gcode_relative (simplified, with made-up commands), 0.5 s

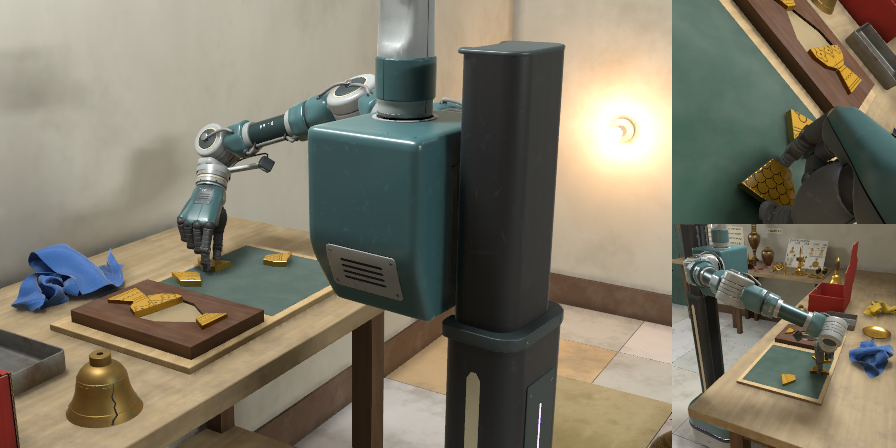R 608 -182 30, -1 0 -100, -43 90 0, 20, tips 15 22 124, 15 71 126, 7 44 66, -9 40 58, -21 40 53. Base. Camera -559 895 571, 60 -75 -29, -78 -63 -1

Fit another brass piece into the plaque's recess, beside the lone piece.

G91 G1 X-45.2 Y55.8 Z39.9 A2.5 B1.5 C18.0 S5.5
M100 (middle) 0.0 1.0 -1.5
M100 (ring) -0.9 0.7 -0.3
